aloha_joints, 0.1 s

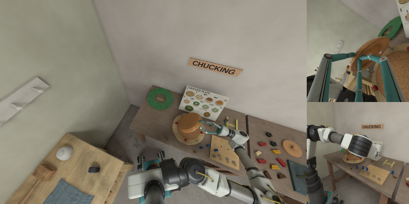R joints 100 127 -123 106 -7 75 -116, 309 -427 232, 54 84 -2, -1 -1 -100, 12, tips 0 -16 197, 2 11 196, -5 10 196. Torso joints 329. Base. Head -10 58. Camera 86 -24 1005, 52 -9 -85, -17 -98 -1
[1.746, 2.213, -2.149, 1.846, -0.117, 1.309, -2.021, 0.07, 0.000, -0.016, 0.197, 0.002, 0.011, 0.196, -0.005, 0.010, 0.196, 0.329, 0.000, 0.000, 0.000, -0.174, 1.012]

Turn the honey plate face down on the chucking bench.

[1.754, 2.214, -2.159, 1.847, -0.110, 1.312, -2.030, 0.14, 0.000, 0.011, 0.187, -0.020, -0.012, 0.181, 0.020, -0.011, 0.182, 0.329, 0.000, 0.000, 0.000, -0.173, 1.012]
